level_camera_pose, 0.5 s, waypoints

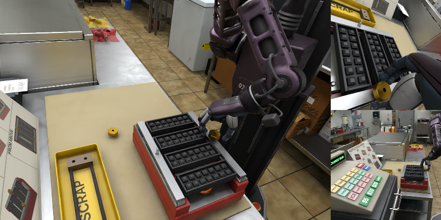R 166 370 414, 0 100 0, -92 0 39, 38, tips 12 14 104, 20 64 106, 5 65 105, -8 33 52, -18 33 48. Base. Camera 484, 7 60 80, 99 -11 0
R541592353500600500408500539038t500500500i500500500m500500500r500500500l500500500 B500500500

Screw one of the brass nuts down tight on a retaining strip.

R541592354500600500412500452039r500501502l501500500 B501500500
